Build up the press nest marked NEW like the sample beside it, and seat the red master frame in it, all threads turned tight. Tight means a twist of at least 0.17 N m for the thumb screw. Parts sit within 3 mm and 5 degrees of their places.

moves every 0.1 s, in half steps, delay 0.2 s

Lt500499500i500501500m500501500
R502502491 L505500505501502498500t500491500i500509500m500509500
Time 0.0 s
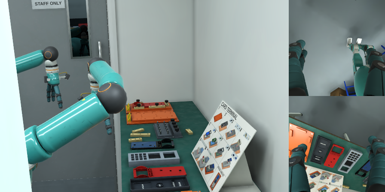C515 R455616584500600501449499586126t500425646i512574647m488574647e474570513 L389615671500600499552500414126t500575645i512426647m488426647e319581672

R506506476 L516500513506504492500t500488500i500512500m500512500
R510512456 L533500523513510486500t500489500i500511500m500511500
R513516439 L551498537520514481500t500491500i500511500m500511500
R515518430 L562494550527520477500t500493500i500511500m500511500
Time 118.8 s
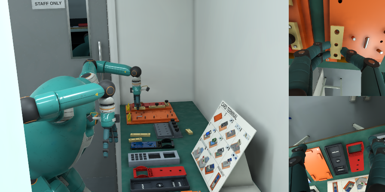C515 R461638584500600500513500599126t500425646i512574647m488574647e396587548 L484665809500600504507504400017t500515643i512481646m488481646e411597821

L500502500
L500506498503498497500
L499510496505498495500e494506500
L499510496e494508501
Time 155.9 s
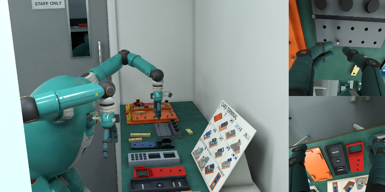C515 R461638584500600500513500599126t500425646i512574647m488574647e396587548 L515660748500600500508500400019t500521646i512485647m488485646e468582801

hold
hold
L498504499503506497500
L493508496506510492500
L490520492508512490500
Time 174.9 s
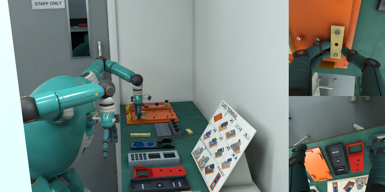C515 R461638584500600500513500599126t500425646i512574647m488574647e396587548 L486672780500600506509506401022t500518644i512479647m488479646e429594820

L500466484t500501500i500499500
L501474465500504500500t500505501i500496500m500497500
L504486433500506500500t500506501
L504498410500508500500t500506502
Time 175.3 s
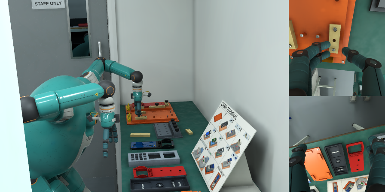C515 R461638584500600500513500599126t500425646i512574647m488574647e396587548 L486666778500600506509506401024t500519644i512478647m488478646e428594821

L502502396498510500500t500504501m500498500
L503502392496510501500
L503502390496508501500e603452443
L501502392498508500500
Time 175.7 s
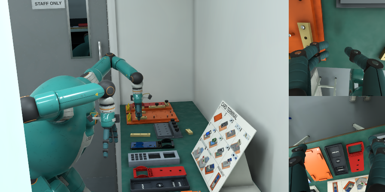C515 R461638584500600500513500599126t500425646i512574647m488574647e396587548 L487665758500600505502505400033t500526645i512475647m488475646e443588816

L504498394498510500500
L502502396496510501500
L502506411498508500500
L501510430498506500500
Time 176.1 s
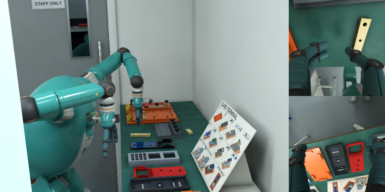C515 R461638584500600500513500599126t500425646i512574647m488574647e396587548 L487665735500600505496505400034t500526645i512475647m488475646e466578801

L500514459
L500518484e516500481
L501514496
hold
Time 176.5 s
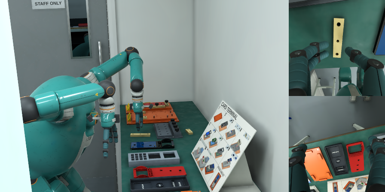C515 R461638584500600500513500599126t500425646i512574647m488574647e396587548 L487668723500600504492504400034t500526645i512475647m488475646e479576786

hold
hold
hold
L503510503
L507520504
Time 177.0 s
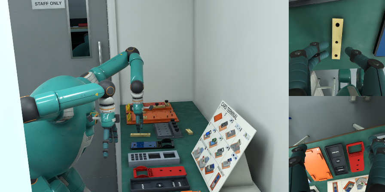C515 R461638584500600500513500599126t500425646i512574647m488574647e396587548 L488669722500600504492504400034t500526645i512475647m488475646e480576786

L507528504
L502530501
L500526500
L500520500
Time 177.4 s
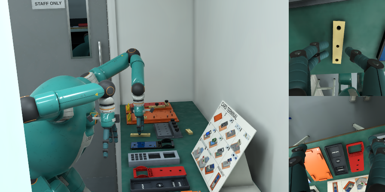C515 R461638584500600500513500599126t500425646i512574647m488574647e396587548 L489673723500600504492504400034t500526645i512475647m488475646e481578785

L500510500
hold
hold
L500500500498500500500t500496500i500504500m500503500
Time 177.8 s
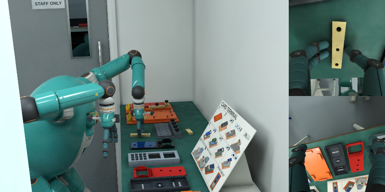C515 R461638584500600500513500599126t500425646i512574647m488574647e396587548 L489677723500600504492504400034t500526645i512475647m488475646e482581785

Lt500495500i500505500m500504500
Li500505500
Lt500495500i500505500m500504500
Lt500495500i500505500m500504500
Lt500495500i500505500m500504500
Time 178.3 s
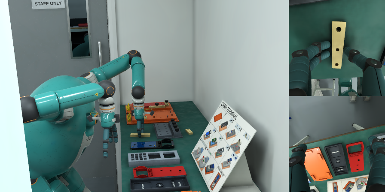C515 R461638584500600500513500599126t500425646i512574647m488574647e396587548 L489677723500600503492503400027t500522645i512479647m488478646e482581785

Lt500501500i500501500m500504501
Lt500499499i500502499m500499500
Lt500492497i500506498m500504499
Lt500485495i500510497m500507497
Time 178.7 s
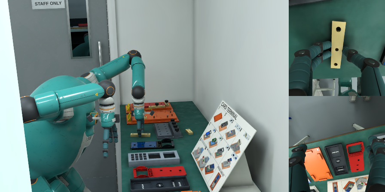C515 R461638584500600500513500599126t500425646i512574647m488574647e396587548 L489677723500600503492503400021t500520646i512481647m488481647e482581785

L500498500t500482493i500513495m500512495
L500484500t500484494
L500466502i500514495m500512496
L505450511e472474520
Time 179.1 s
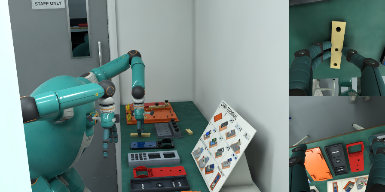C515 R461638584500600500513500599126t500425646i512574647m488574647e396587548 L489677723500600503492503400019t500518645i512482647m488481646e482581785

L512442524500498500500
L525458549500496500500
L537480573500494500500
L546494590500494500500
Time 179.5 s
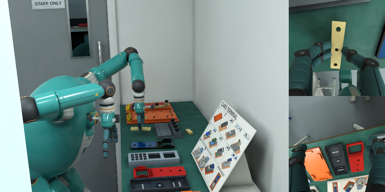C515 R461638584500600500513499599126t500425646i512574647m488574647e396587548 L490667726500600503493503400019t500518645i512482647m488482646e476576790

L547498595502494500500
L547500595502492500500e449516544
L547498595502492500500e455512534
L549498595502494500500e464514528
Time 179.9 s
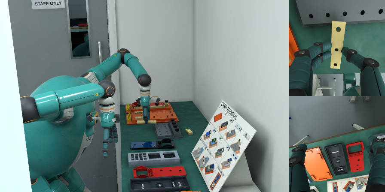C515 R461638584500600500513499599126t500425646i512574647m488574647e396587548 L499664743500600502497502400019t500518645i512482647m488482646e465581803

L547500595502494500500e471514522
L547500593500494500500
L546500590500494498500
L541500578501494498500
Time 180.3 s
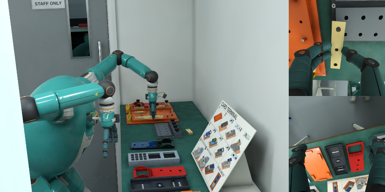C515 R461638584500600500513499599126t500425646i512574647m488574647e396587548 L509664764499600503502503400019t500518645i512482647m488482646e456584809

L532500562502496500500
L521506540
L509512520502498500500
L504510507
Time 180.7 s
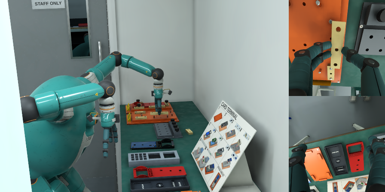C515 R461638584500600500513500599126t500425646i512574647m488574647e396587548 L518664781500600502506502400019t500518645i512482647m488482646e454586811

hold
hold
hold
L502502500500498498500
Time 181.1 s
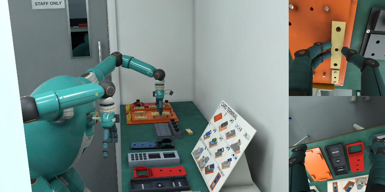C515 R461638584500600500513500599126t500425646i512574647m488574647e396587548 L519666784500600503507503400019t500518645i512482647m488482646e454586811

L502504500500496498500
L502506500
L502506500502498500500
L500506500
L498506500500500500500
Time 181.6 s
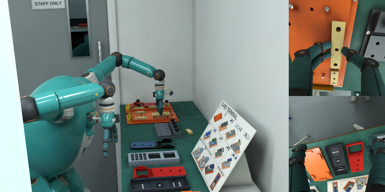C515 R461638584500600500513500599126t500425646i512574647m488574647e396587548 L519667784501600503509503400019t500518645i512482647m488482646e454586811

L498508500
L500512500
L500514500
L500514500
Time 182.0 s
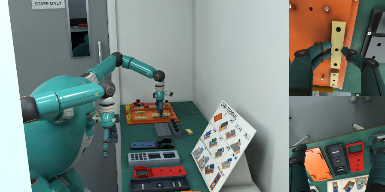C515 R461638584500600500513500599126t500425646i512574647m488574647e396587548 L519668784501600504509504401019t500518645i512482647m488482646e455586811

L500512500
L500512500
hold
hold
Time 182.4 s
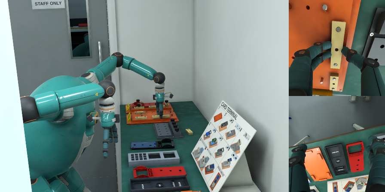C515 R461638584500600500513500599126t500425646i512574647m488574647e396587548 L519672784501600504509504401019t500518645i512482647m488482646e456587811

hold
Lt500492497i500507498m500506498
L500502498t500500501i500501500m500501500
L500498498t500502500i500499500m500498500
L500494498t500503500i500497500m500497500
L500482498t500503500i500497500m500497500
L501468498500498500500t500502500
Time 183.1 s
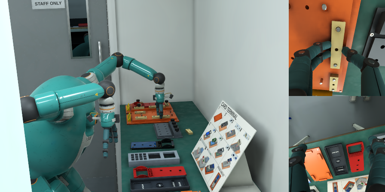C515 R461638584500600500513500599126t500425646i512574647m488574647e396587548 L519672784501600504509504401021t500519646i512481647m488480646e456587811

L507468488500488500500t500502500i500498500m500499500
L518476473500476500500t500504500i500497500m500498500e522482482
L531488453500460500500t500505500i500497500m500497500
L544496437498448500500
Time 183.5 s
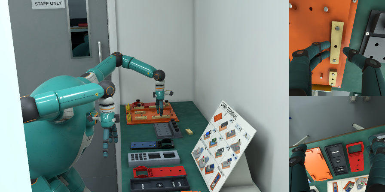C515 R461638584500600500513500599126t500425646i512574647m488574647e396587548 L520666782501600503516503401027t500522645i512478647m488477646e457585809

L548502430499440502500
L550502428500438500500
L550502428500436500500
L548502428498436500500
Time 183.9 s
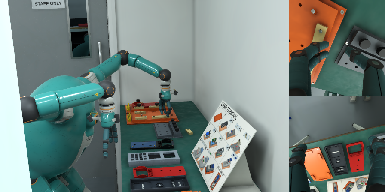C515 R461638584500600500513500599126t500425646i512574647m488574647e396587548 L528665770499600503547503412034t500526646i512475647m488475646e467582802

L548502428498436500500e555494434
L550502428500436500500
L550500428500436500500
L548502428500438500500
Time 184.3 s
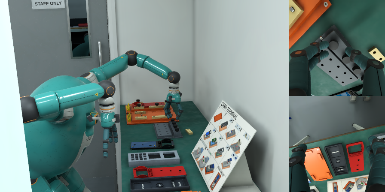C515 R461638584500600500513500599126t500425646i512574647m488574647e396587548 L539665755497600502583504444035t500526646i512475647m488475646e480582788

L546500430500438500500
L545502433500440500500
L539504443500448498500
L530510455500460498500
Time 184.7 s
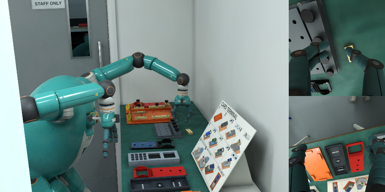C515 R461638584500600500513500599126t500425646i512574647m488574647e396587548 L550665739496600501599504487035t500526646i512475647m488475646e490583773

L518516473500476500500
L509520487498488500500
L503514497
hold
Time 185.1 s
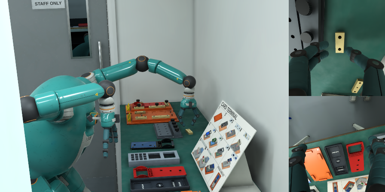C515 R461638584500600500513500599126t500425646i512574647m488574647e396587548 L557667729496600500598504519035t500527646i512475647m488475646e496588761

L500500500
hold
L500502500
L502510501
L503520503502498500500
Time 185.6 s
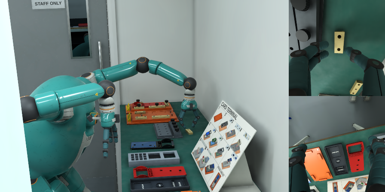C515 R461638584500600500513500599126t500425646i512574647m488574647e396587548 L557669729497600499598503519035t500527646i512475647m488475646e496588761

L502528501502496500500
L502530501500496500500
L502526501
L502516500
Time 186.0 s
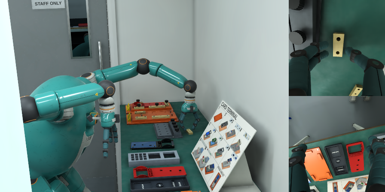C515 R461638584500600500513500599126t500425646i512574647m488574647e396587548 L558674729497600500598503522035t500526646i512475647m488475646e497591761

L500508500
L500504500
hold
hold
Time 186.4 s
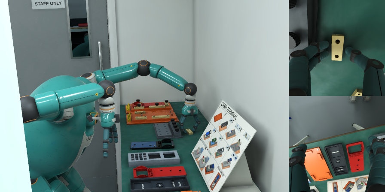C515 R461638584500600500513500599126t500425646i512574647m488574647e396587548 L558676729497600500598503522034t500526645i512475647m488475646e497592760

Lt500495500i500506499m500505500
hold
Li500506500
Lt500495500i500505500m500505500
Lt500495500i500505500m500505500
Lt500495500i500505500
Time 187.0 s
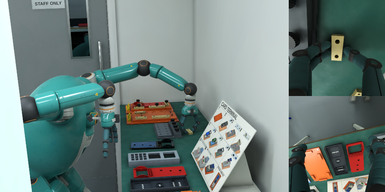C515 R461638584500600500513500599126t500425646i512574647m488574647e396587548 L558676729497600500598503522025t500522645i512481647m488479646e497592760

Lt500500499i500500499m500505500
Lt500494498i500504499m500504499
Lt500488495i500509496m500508497
Lt500482493i500513495m500511495
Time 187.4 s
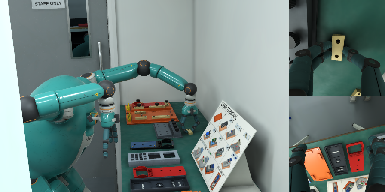C515 R461638584500600500513500599126t500425646i512574647m488574647e396587548 L558676729497600500598503522021t500521646i512482647m488482647e497592760

L500492500
L500474500i500512496e497480497
L495454505t500484494
L485440514
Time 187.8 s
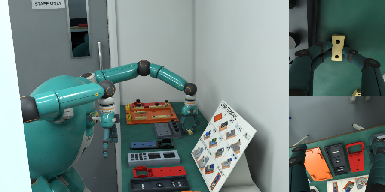C515 R461638584500600500513500599126t500425646i512574647m488574647e396587548 L558676730497600500598503522019t500519645i512483646m488483646e497592760

L469448531500502500500
L447470553500504500500
L431488571500504500500
L425496577500506500500
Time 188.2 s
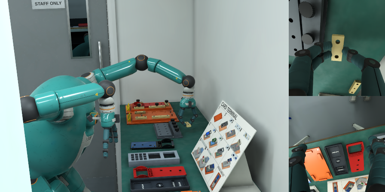C515 R461638584500600500513499599126t500425646i512574647m488574647e396587548 L554665733497600499598503521019t500519645i512483646m488483646e493584765

L423498577
L423498577500504502500e432498590
L423498577502506501500e427508587
L423500579502506500500e422518584
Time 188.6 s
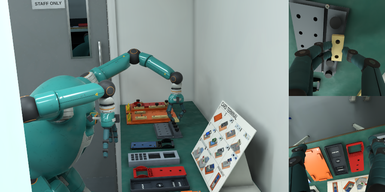C515 R461638584500600501513499599126t500425646i512574647m488574647e396587548 L538664749497600499598503518019t500519645i512483646m488483646e481578785

L423498579500504500500e414524582
L421498580500504500500
L421500580500504502500
L423500577502506501500
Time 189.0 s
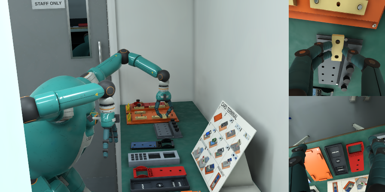C515 R461638584500600501513499599126t500425646i512574647m488574647e396587548 L521664765497600500599503514019t500519645i512483646m488483646e464582804

L423498577
L423498577500504502500
L430500572500504502500
L439500561e414542520
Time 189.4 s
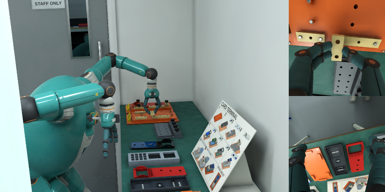C515 R461638584500600501513499599126t500425646i512574647m488574647e396587548 L502664784497600500599503510019t500519645i512483646m488483646e436591819

L456504544502502501500e437534512
L475510525e468516504
L488512511500502502500
hold
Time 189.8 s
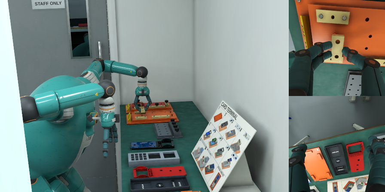C515 R461638584500600500513500599126t500425646i512574647m488574647e396587548 L490665795497600500600503508019t500519645i512483646m488483646e422598821

hold
hold
L501506496500498500500
L502510493500496502500
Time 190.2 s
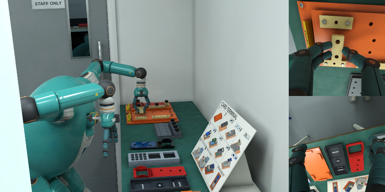C515 R461638584500600500513500599126t500425646i512574647m488574647e396587548 L489666796496600500600504507019t500519645i512483646m488483646e422598821

L502510493
L501508498
L500506500
L500506500
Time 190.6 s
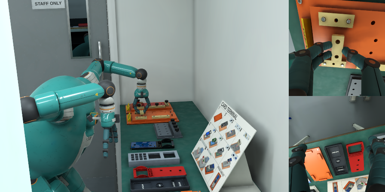C515 R461638584500600500513500599126t500425646i512574647m488574647e396587548 L490668795496600500600504509019t500519645i512483646m488483646e424597821

L500508500
L500512500
L500514500
L498514500
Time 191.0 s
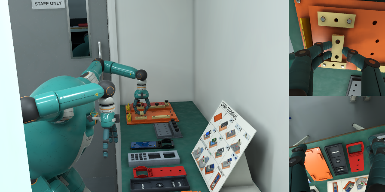C515 R461638584500600500513500599126t500425646i512574647m488574647e396587548 L490670795496600500600504509019t500519645i512483646m488483646e424597821

L498514500
L500512502
L500508502
hold
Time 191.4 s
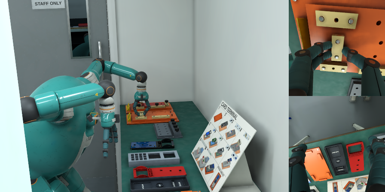C515 R461638584500600500513500599126t500425646i512574647m488574647e396587548 L490672795496600500600504509019t500519645i512483646m488483646e424596821

hold
L500504500t500493498i500507498m500506498
L500502500t500501500i500501500m500501500
L500500500t500502500i500499500m500499500
L500496500t500503500i500497500m500497500
L500486500t500502500i500497500m500497500
L500474500
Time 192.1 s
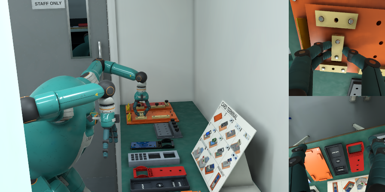C515 R461638584500600500513500599126t500425646i512574647m488574647e396587548 L490672795496600500600504509021t500520645i512482647m488482646e425596821

L500462500t500501500i500497500m500498500
L500458500t500501500
L500464500t500502500
L500476500m500499500
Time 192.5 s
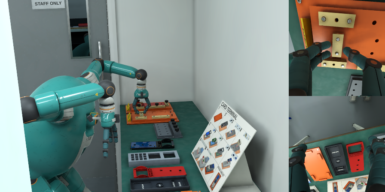C515 R461638584500600500513500599126t500425646i512574647m488574647e396587548 L490667795496600500600504509026t500522645i512479647m488479646e423596821

hold
L500498500
hold
hold
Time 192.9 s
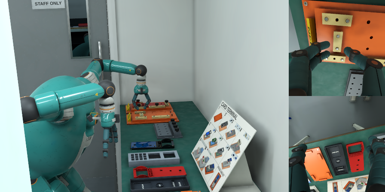C515 R461638584500600500513500599126t500425646i512574647m488574647e396587548 L490661795496600500600504509029t500524645i512477647m488478646e423596821

L500500500 B500500497
B501500487
B501499474
B502499460
B502499448
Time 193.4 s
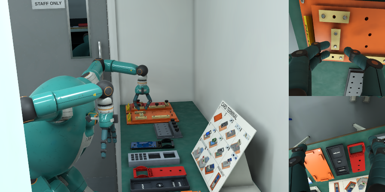C515 R459638582500600500515500599126t500425646i512574647m488574647e395587548 L492661793496600500600504506029t500524645i512477647m488478646e425596821

B503498438
B503498432
B503498427
B503498425
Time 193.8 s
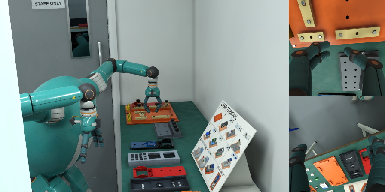C515 R442638572500600500531500595126t500425646i512574647m488574647e375587548 L509661774496600501599504490029t500524645i512477647m488478646e445596813

B503498426
B503499430
B503499436
B503499446
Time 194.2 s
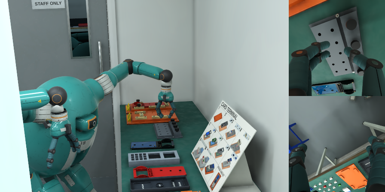C515 R416638562501600500551499586126t500425646i512574647m488574647e346587554 L527661744496600502595505468029t500524645i512477647m488478646e473596797

B502499457
B501499469
B501499482
hold
